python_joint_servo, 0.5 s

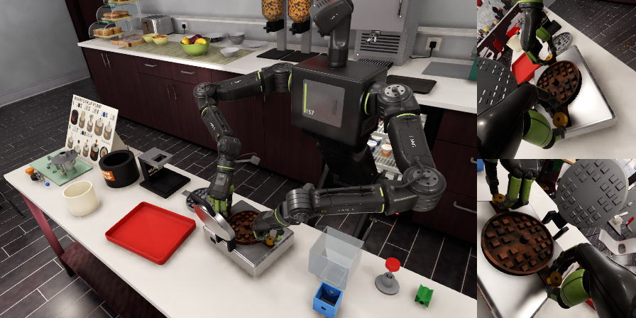R joints 81 41 -103 108 45 -52 60, 498 -101 882, 0 0 -100, 91 41 0, 20, tips 17 29 124, 24 64 125, 6 64 124, -9 40 61, -21 40 56. L joints 69 40 -80 88 95 -56 -38, 499 104 886, -1 2 -100, -21 98 2, 20, tips 14 -30 124, 24 -65 125, 6 -64 124, -10 -40 61, -21 -40 55. Torso joints 443. Base. Camera 991 568 1626, -54 -64 -54, -72 69 -8
right.servo_j([1.421, 0.717, -1.791, 1.885, 0.783, -0.906, 1.056])
right.gripper.move(0.020)
right.move_thumb(0.017, 0.029, 0.124)
right.move_index(0.024, 0.064, 0.125)
right.move_middle(0.006, 0.064, 0.124)
right.move_ring(-0.009, 0.040, 0.061)
right.move_little(-0.021, 0.040, 0.056)
left.servo_j([1.206, 0.699, -1.402, 1.543, 1.664, -0.970, -0.659])
left.gripper.move(0.020)
left.move_thumb(0.014, -0.030, 0.124)
left.move_index(0.024, -0.065, 0.125)
left.move_middle(0.006, -0.064, 0.124)
left.move_ring(-0.010, -0.040, 0.061)
left.move_little(-0.021, -0.040, 0.055)
torso.move(0.443)
base.move(0.000, 0.000, 0.000)

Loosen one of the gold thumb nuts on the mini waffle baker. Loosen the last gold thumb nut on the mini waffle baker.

right.servo_j([1.561, 0.730, -1.948, 1.707, 1.536, -0.532, -0.051])
right.gripper.move(0.005)
right.move_thumb(0.015, 0.041, 0.121)
right.move_index(0.022, 0.057, 0.123)
right.move_middle(0.006, 0.056, 0.122)
right.move_ring(-0.010, 0.041, 0.057)
right.move_little(-0.021, 0.041, 0.052)
left.servo_j([1.095, 0.753, -1.322, 1.809, 1.023, -0.956, 0.316])
left.gripper.move(0.005)
left.move_thumb(0.018, -0.044, 0.120)
left.move_index(0.023, -0.059, 0.123)
left.move_middle(0.006, -0.059, 0.122)
left.move_ring(-0.010, -0.041, 0.057)
left.move_little(-0.021, -0.041, 0.052)
torso.move(0.442)
